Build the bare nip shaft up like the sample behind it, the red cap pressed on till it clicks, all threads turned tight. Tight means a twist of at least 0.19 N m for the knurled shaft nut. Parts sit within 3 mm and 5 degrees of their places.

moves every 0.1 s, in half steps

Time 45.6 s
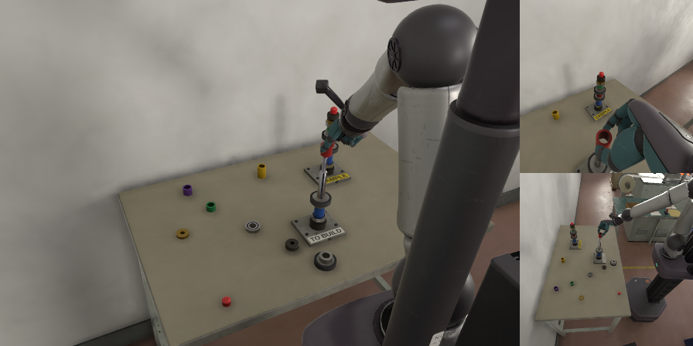C535 R544642485459588526553500585013t515527624i515566625m507545562r490543556l478542551e552544377

R499528498
R499550498
R502566499
R502578499
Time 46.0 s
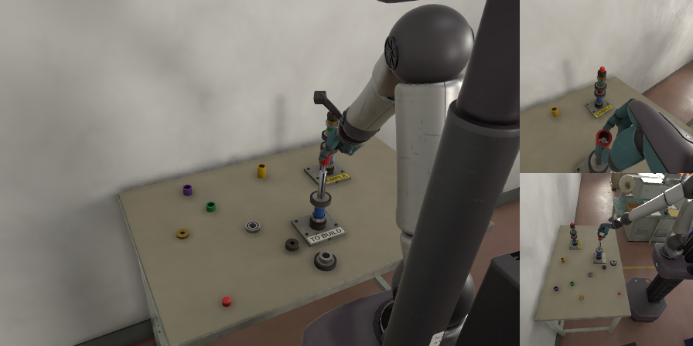C535 R544648485460588526553500585013t515527624i515566625m507545562r490543556l478542551e553545381

R502588499
R501598497
R501604497e506536590
R501598497e501538583
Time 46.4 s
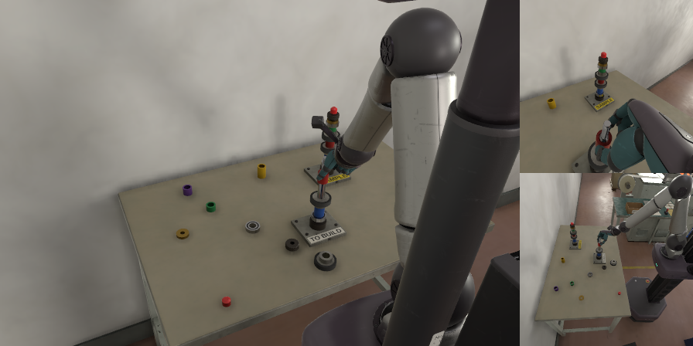C535 R544666485460588526553500585013t515527624i515566625m507545562r490543556l478542551e555549394

R501582497e498536572
R501558497e499530551
R501538497t500506499i501494499e499520536
R502520499t500502500i500498500e499512518
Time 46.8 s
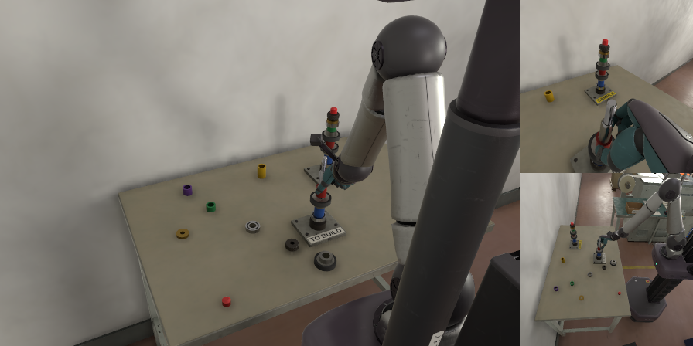C535 R544675485459588526553500585014t515527624i515566625m507545562r490543556l478542551e555554403

Rt500499500i500501500e500506509
R502500499t500497500i500503500
Rt500495500i500505500
Rt500492500i500508500m500499505r500498504l501498504
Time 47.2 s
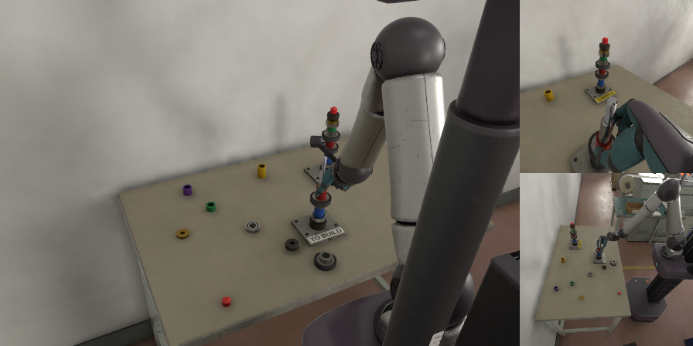C535 R544676485459588526553500585018t514524624i515570625m507545562r490543556l478542551e555555404

Rm500499506l500499503
Rm500500506r500498507l501498506
Rm500500506l500499503
R508494494m500500505l500500503
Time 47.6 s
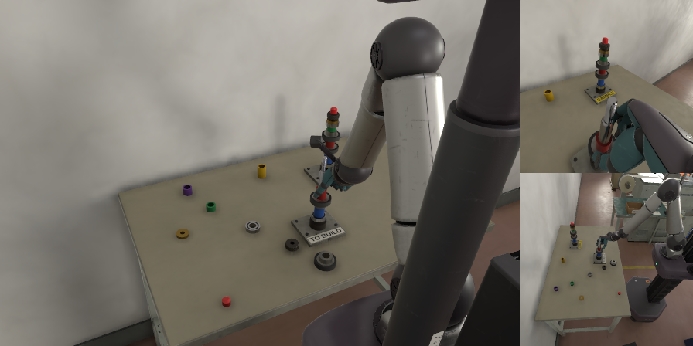C535 R544676485459588526553500585027t514517624i515576625m507544571r490540563l478539557e555555404

R522488486m500500504r500500502l500500502
R537478476t500489500i500512500r500500502
R551472468t500485500i500515500r500500502
R547476459501504502500t501487500l501500501
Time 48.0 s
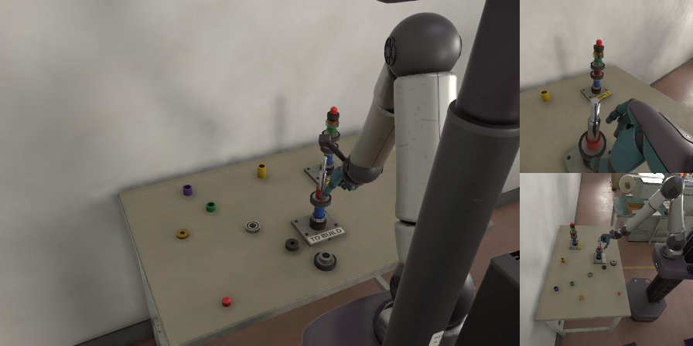C535 R548673482459588526553500585041t514509624i515586626m507544574r490540565l478539558e559553401

R530492455501512502500
R506516447502522504500
R487542433502534504500
R477564425504544505500
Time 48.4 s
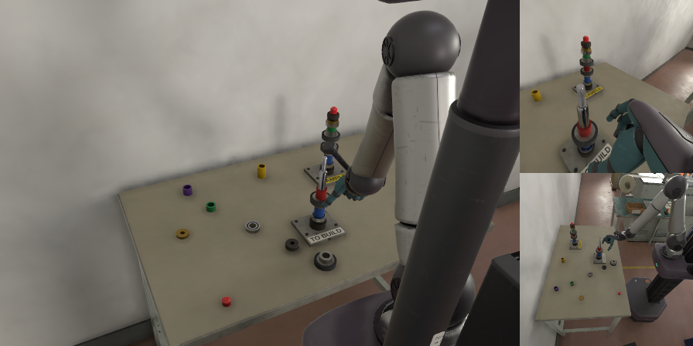C535 R550676473461586532563500577050t515502624i515591625m507544574r490540566l479539559e557551398

R473580427505550502500
R474586428505552502500
R477586427505552502500
R484578422506550504500
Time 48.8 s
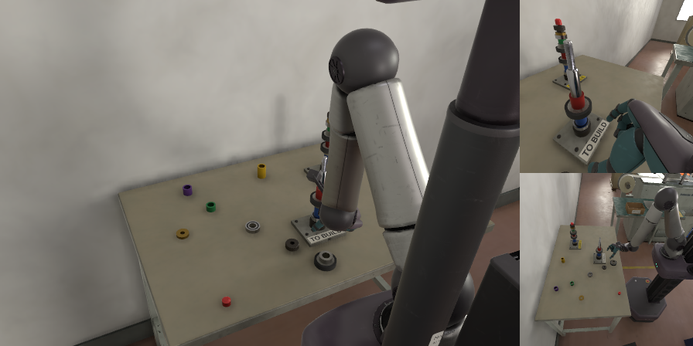C535 R546689462470585544582500557051t515502624i515591625m507544574r490540566l479539559e540560405

R489566419505548502500
R494552426503540503500
R497536442503530501500
R500522462501520502500
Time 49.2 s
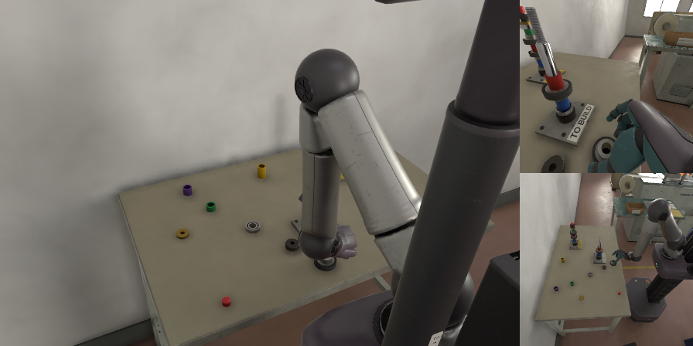C535 R545697452478583551592500540051t515502624i515591625m507544574r490540566l479539559e527568409

R502510479
hold
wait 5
R500500500
hold
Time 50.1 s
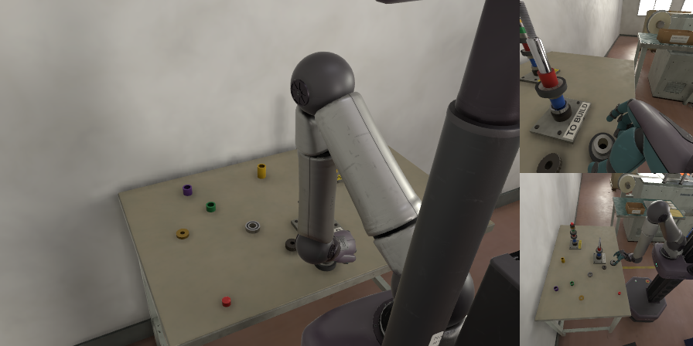C535 R545698450480583552594500535051t515502624i515591625m507544574r490540566l479539559e526570409

R500500500
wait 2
R503512501t500504500i501497500
R504524500t500509501i501492501m500500499r500500499l500500499
R504540500t500504500i500497500m500499500r499500500l500500501
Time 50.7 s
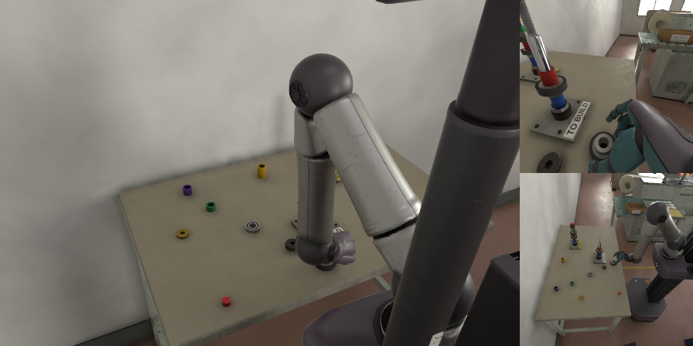C535 R545700450480583552594500535045t515506624i515587626m507544574r490540565l479539559e525571410

R504548498t500499500i500501500r500500501
R504546498t500497500m500500501r500500501
R504536498t500505500i500495500
R502522499t500502500i500498500
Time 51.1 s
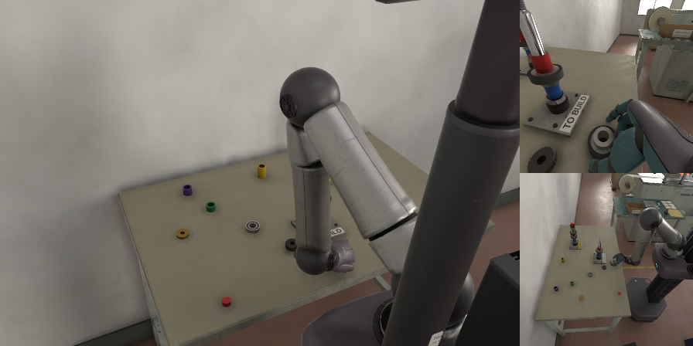C535 R545707450481583552594500535044t515507625i515587626m507544574r490540566l479539560e522579415

Rt500506500i500494500m500500499r500500498l500500499
R502504499m499500500r500499500
Ri500496500r500500501
Rt500503500i500501500r500500501
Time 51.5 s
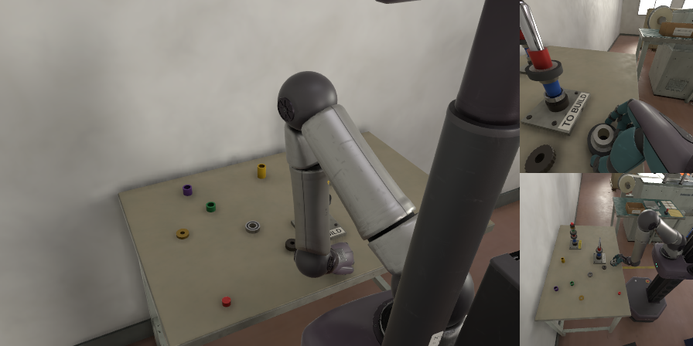C535 R545708450480583552594500535036t515512625i515582626m506544574r490540566l479539559e521580416

Rt500503500l500500501
Rt500501500i500498500m501500500
Rt500506499i500491499m501500498r500500498l500500499
R502490499t500512499i501486499m500500497r500500497l501500497
R502476499t500513498i501486498m500500497r500500497
R500458500t501515498i502485498m500500497r500500497l501501497
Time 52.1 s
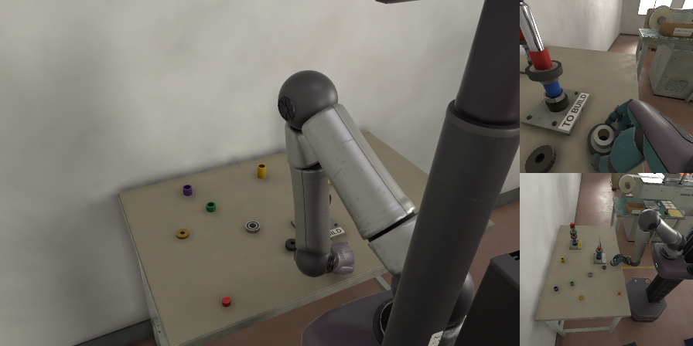C535 R545708450480583552594500535034t515513624i515580625m506544572r490540564l479539558e522579415

R496442502501498502500t502516498i501485498m500500497r500500497
R486430508500494500500m500500497r500500497l500500498
R472422520500488500500m500500497r500500497l500500498
R458412533500480500500
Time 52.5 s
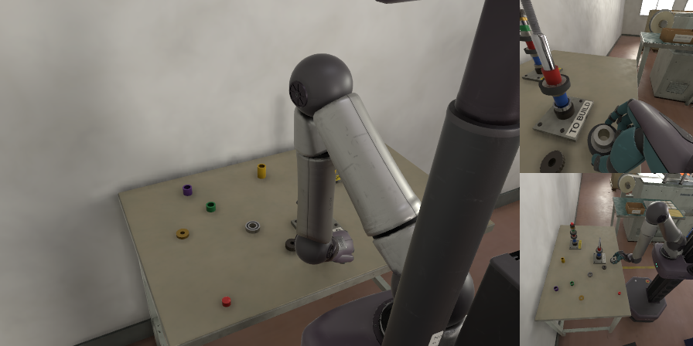C535 R543698452479583551593500538033t515514624i515580625m506544568r490540560l479540554e526569408

R449398543500474500500m500500497r500501497l500501498
R453384550503470501500
R461372553503466501500m500500497l500501498
R480366553501464502500m500501498r499501499
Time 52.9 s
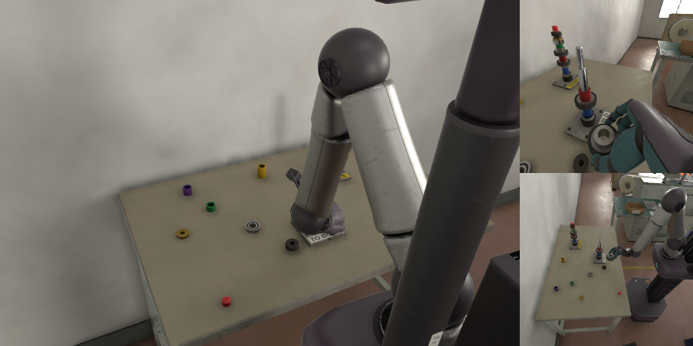C535 R535681459471583548586500551033t515514624i515580625m506544565r491541557l479541552e536555395

R502362552500464500500
R523364549500466500500
R544366548502466499500r500501499
R555376552503466501500
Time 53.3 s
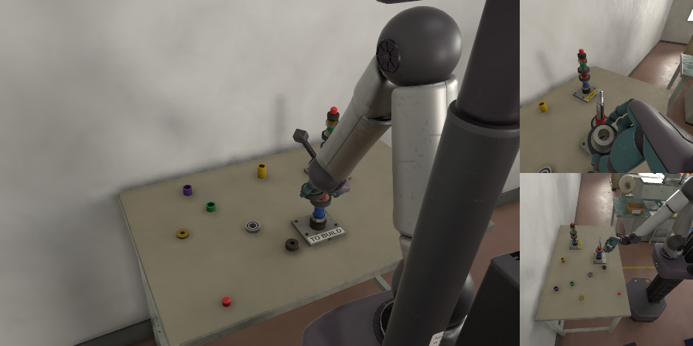C535 R535662466464583542576500565034t515514624i515580625m506545563r490541557l478541552e552545379

R560386563503464501500
R551410567502464499500
R535444567500470500500
R519476562500476500500
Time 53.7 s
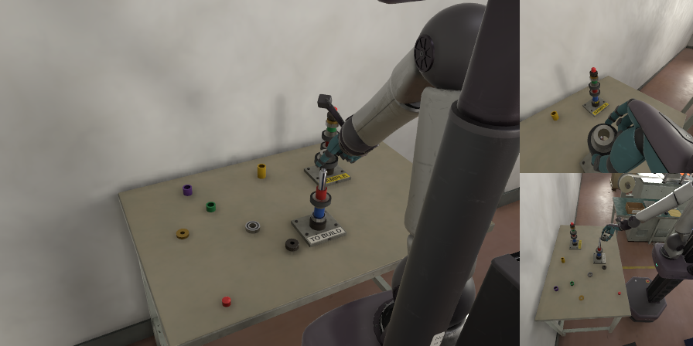C535 R543646476456583535562500578034t515514624i515580625m506545563r490542556l478541551e559543372

R508496551500482500500
R502504539
R500504524503492501500e530506532
Re517504518
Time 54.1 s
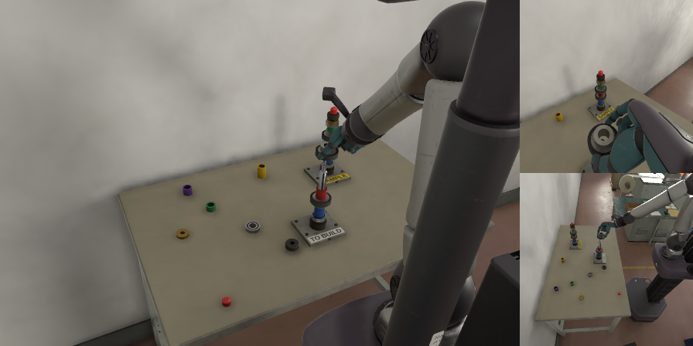C535 R545645484453583530554500584034t515514624i515580625m506545563r490542556l478541551e563544379

R499500503
hold
hold
hold
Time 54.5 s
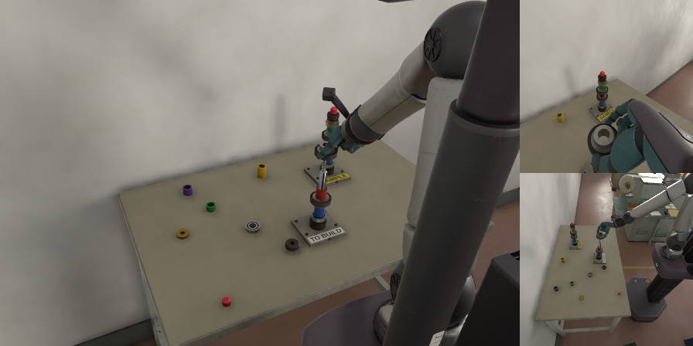C535 R544645485453583530553500585034t515514624i515580625m506545563r490542556l478541551e565544380

hold
hold
hold
R503496497
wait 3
R501514497
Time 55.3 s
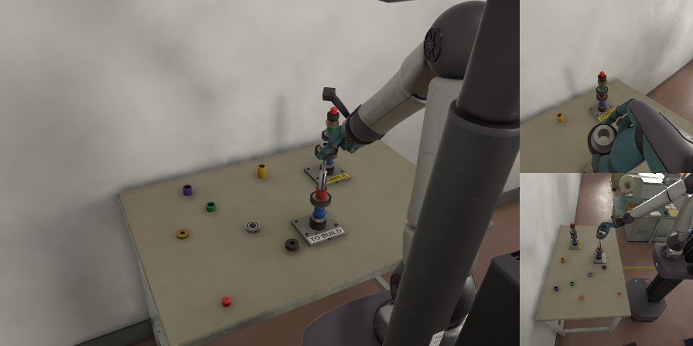C535 R544645485453583530553500585034t515514624i515580625m506545563r490542556l478541551e565544380

R501530497
R503554497
R502570499
R502582499
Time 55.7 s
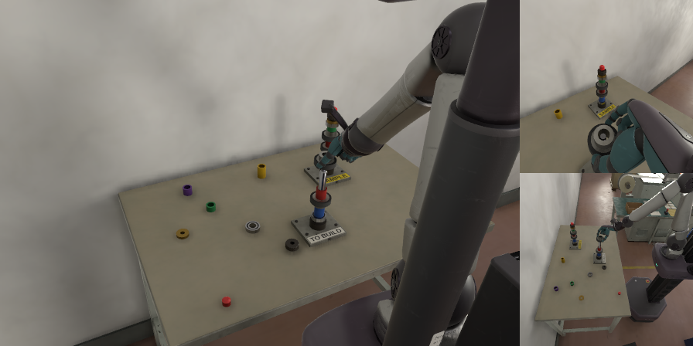C535 R544654485453583530553500585034t515514624i515580625m506545563r490542556l478541551e569546387

R499590498
R501588497e547544584
R500578496e541544576
R501560497
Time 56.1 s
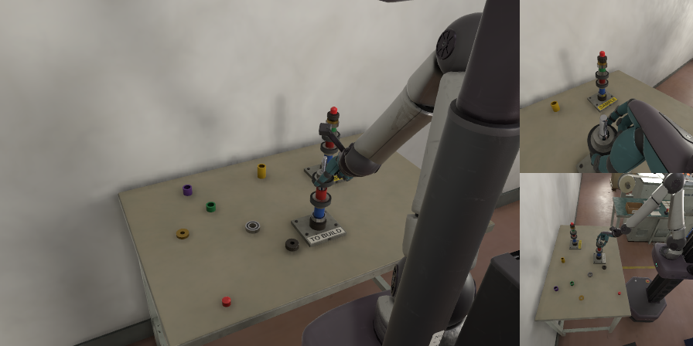C535 R544668485453583530553500585034t515514624i515580625m506545563r490542556l478541551e577552400

R501542497t501512499i501489499
Rt500504500i500496500
Rt500499500i500501500
Rt500497500i500503500
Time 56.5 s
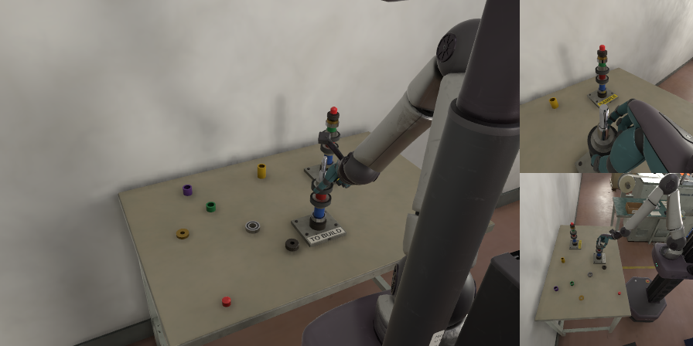C535 R544672485453583530553500585036t515512625i514582625m506545563r490542556l478541551e579556405

Rt500495500i500505500
Rt500490500i500510500m500499505r500500503l500499502
Rt500492500i500508500m500498507r500499504l500498505
Rm500499507r500498507l500499504
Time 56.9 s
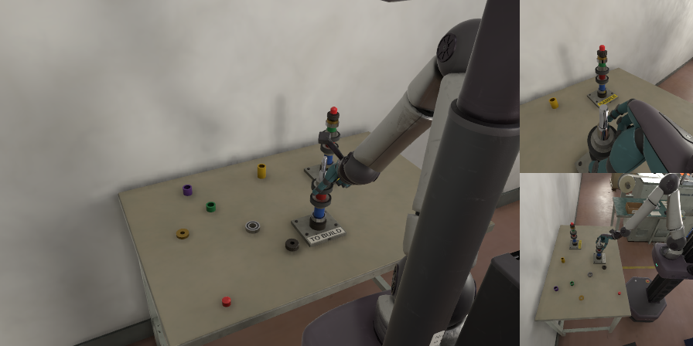C535 R544672485453583530553500585049t515503625i514591626m506543569r490541560l478540555e579556405

Rm500500506r500499505
R508496494r500499505l501500502
R520488486r500500502
R535478475t500511500i500489500m500500501r500500502l501499503
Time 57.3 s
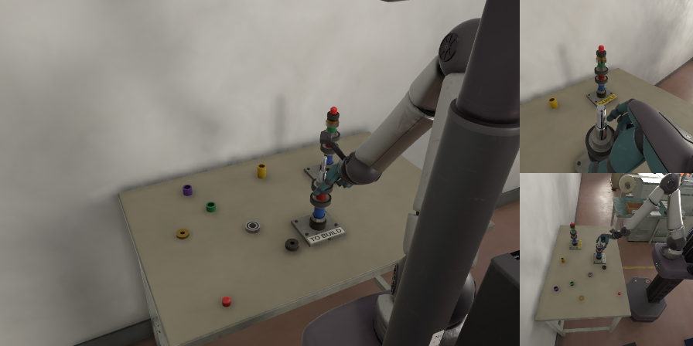C535 R545671484453583530553500585050t515502624i514591625m506543573r490540565l479540557e580555404

R550468466
R545462468500498500500t500511500i500489500
R524456480500494500500t500501500i501498500
R491442495500488500500t500506499i501493499m500500499r500500498l500500499
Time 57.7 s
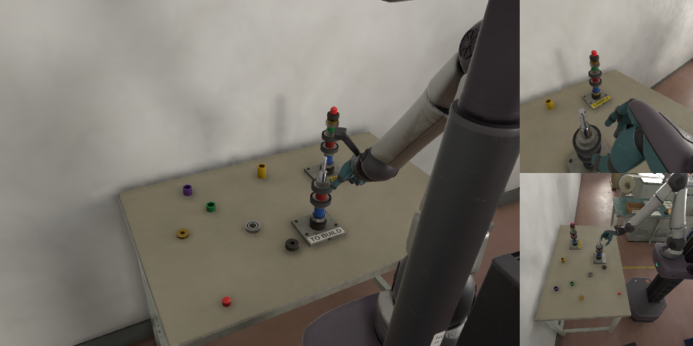C535 R552666480452583530552500585033t515514625i515579626m506543574r490540566l479539559e583551396

R458422508499480498500t500502500i500498500m500500501r499500500l500500501
R429408517499472498500t500499500m500500501r500500501l500500501
R404406522499466498500t501504500i501495500m500501500r500501500l500500501
R383424523500462500500t500501500i501500500r501500500
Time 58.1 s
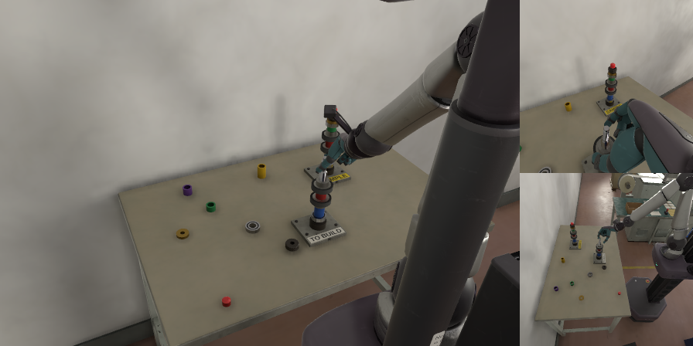C535 R540652482449584521538500592027t515517624i516574625m506544574r490541566l479539560e578547387

R368452525500462500500i500501500
R361488524500464500500m500500501
R362520526499466498500
R368550528499466498500r499500500
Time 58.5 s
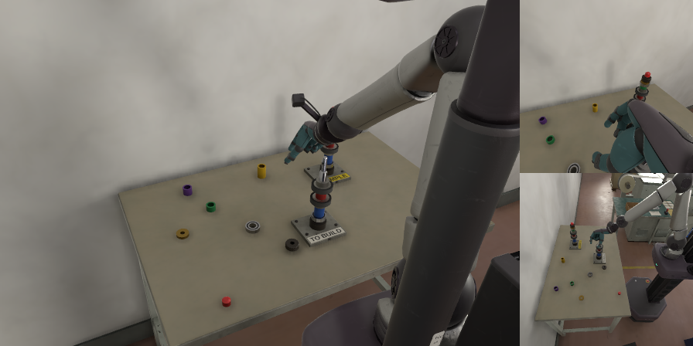C535 R519650486447584510519500598029t515516624i515577625m506544574r491540566l479539560e572548392

R375570531500468500500
R383584532502468499500
R389592536502468499500
R393596536502468499500
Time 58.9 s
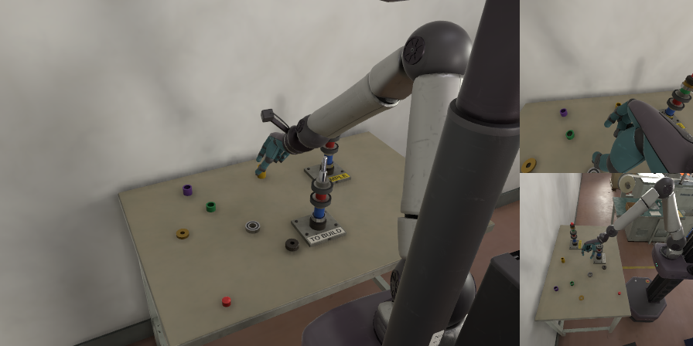C535 R499663491447585501501500600029t515517624i515577625m506544575r490540566l479539560e568558410

R397602539500468500500
R399604540500470500500
R402606541500470500500
R406606541500470500500
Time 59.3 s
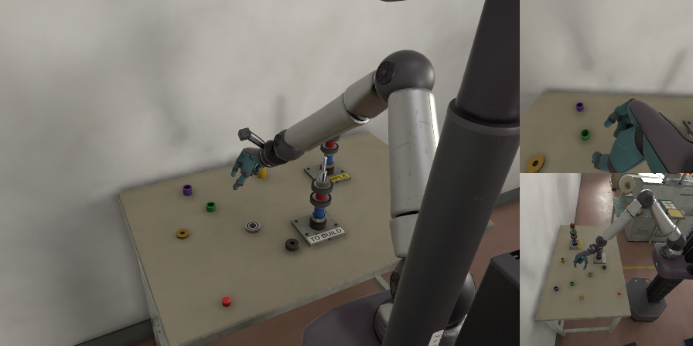C535 R483680497448585491484501599029t515517624i515577625m506544575r490540566l479539560e564575428

R411606541500470500500
R418600538502472499500
R430588534503476501500
R446568527503482501500
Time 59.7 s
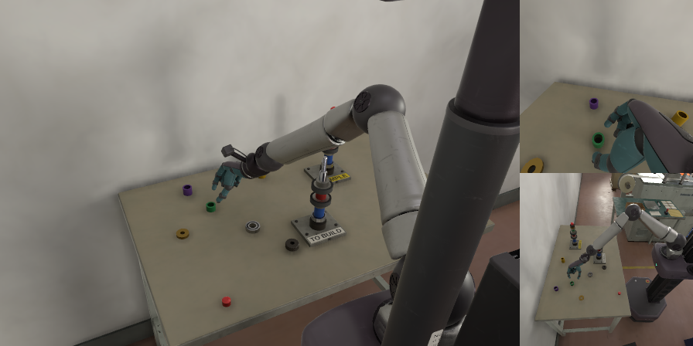C535 R470696503450585483469500595029t515517624i515577625m506544575r490540566l479539560e559596439

R464548518501488502500
R481528511
R491514504
hold
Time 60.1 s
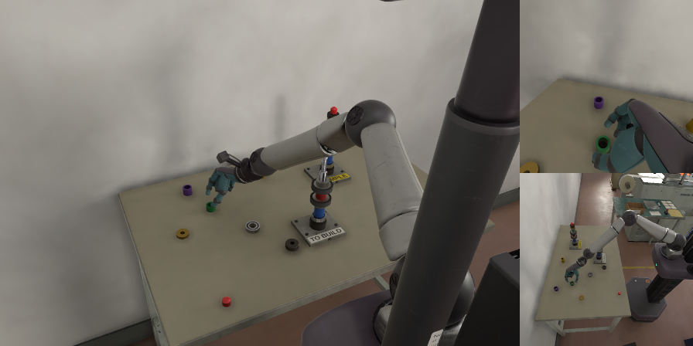C535 R466701505450585481465500594029t515517624i515577625m506544575r490540566l479539560e557605442

R500500500
hold
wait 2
R502506499t500501500i500499500
R502516499t500505499i500495499m500500499r500500499l500500499
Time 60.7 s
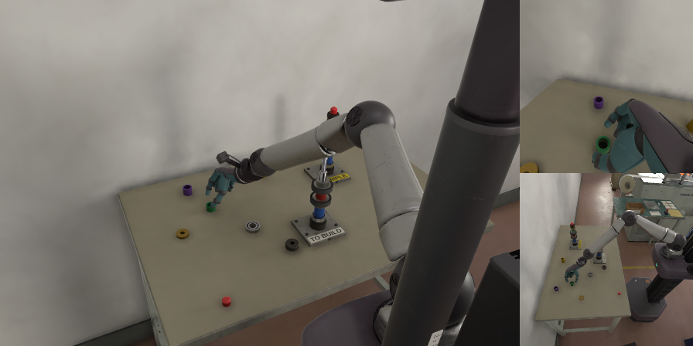C535 R466701505450585481465500594028t515517624i515576625m506544575r490540566l479539560e557606443

R502526499t500503500i500497500r501500500l501500500
R502532499t500504500i500496500
R502530499t500499500i500501500r500500501
R502524499t500504500i500496500r499500499l500500499
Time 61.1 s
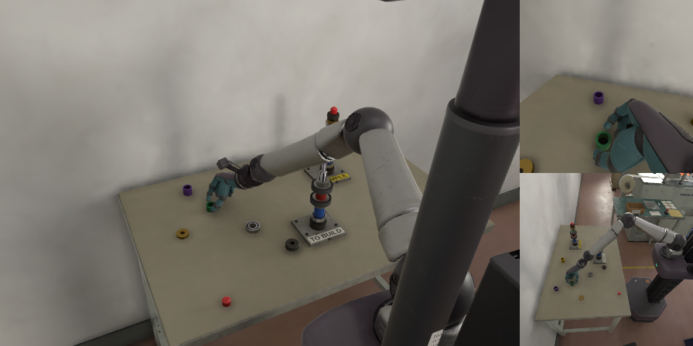C535 R466706505450585481465500594023t515521624i515573625m506544574r491540566l479539560e557610444

R502514499i500496500m500500501r499500500l499500500
Rt500502500i500497500
Rt500505499i500495499m500500499r500500499l500500499
Rt500503500i500496500m499500500r501500500l501500500
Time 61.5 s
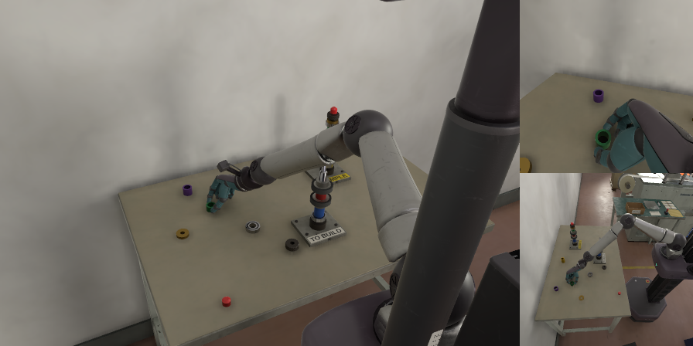C535 R466708505450585481465500594016t515525624i515568625m506544573r490540565l478539559e557611444

Rt500503500m500500501
Rt500499500i500501500m500500501r500500501
Rt500504499i500496499m500500499r500500499l500500499
Rt501507498i501493498m500500497r500500497l500500497
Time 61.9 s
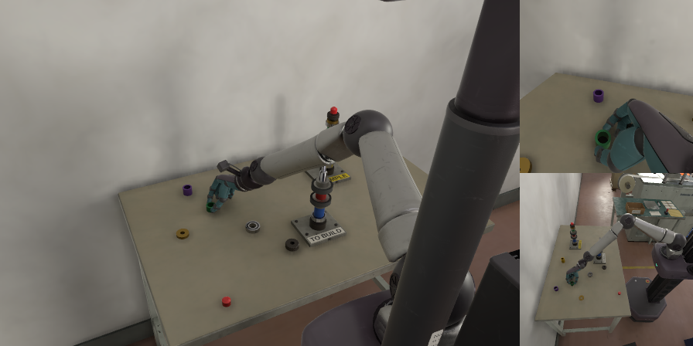C535 R466708505450585481465500594015t515525624i515567625m506544574r490540566l479539559e557611444

R501490497t501508499i501492499m500500497l501500497
R501476497m500500497r500500497l501501497
R504456498i500493498m500500497r500500497
R507440497500502500500t500508499i500492498m500500497l500500498
